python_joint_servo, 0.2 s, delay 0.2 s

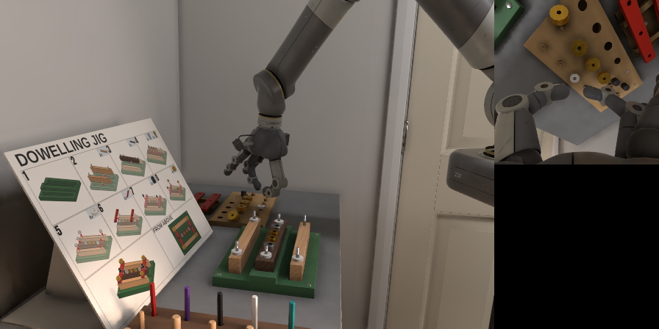R joints 6 39 -38 109 22 41 -5, 492 -344 928, 5 -13 -99, 37 -92 14, 20, tips 0 -23 158, 30 124 157, 0 20 160, -30 122 160. Torso joints 799. Base. Camera 743 673 1243, -20 -95 -23, -98 20 2
arm.servo_j([0.104, 0.688, -0.664, 1.899, 0.391, 0.719, -0.092])
arm.gripper.move(0.020)
arm.move_thumb(0.000, -0.023, 0.158)
arm.move_index(0.030, 0.124, 0.157)
arm.move_middle(0.000, 0.020, 0.160)
arm.move_ring(-0.030, 0.122, 0.160)
torso.move(0.799)
base.move(0.000, 0.000, 0.000)

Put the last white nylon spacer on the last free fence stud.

arm.servo_j([0.119, 0.717, -0.645, 1.906, 0.443, 0.664, -0.095])
arm.move_middle(0.000, 0.021, 0.160)
arm.move_ring(-0.030, 0.126, 0.156)
